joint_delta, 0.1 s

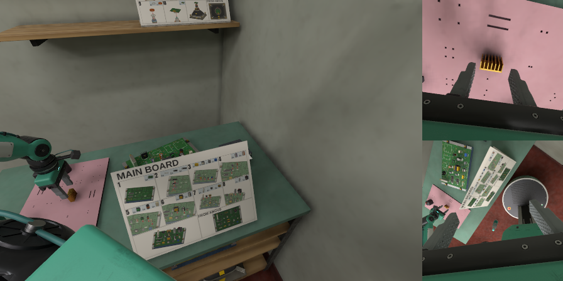R joints 146 5 -95 61 -38 103 -111, 459 76 1499, 8 18 -98, -4 -98 -19, 110. L joints 38 113 -82 103 103 -47 -61, 248 713 853, 0 0 -100, -73 -69 0, 52. Torso joints 642. Base. Camera 128 42 1442, 68 35 -65, 45 -89 0

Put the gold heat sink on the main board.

R500501500501500500500500 L497494496498495507505500
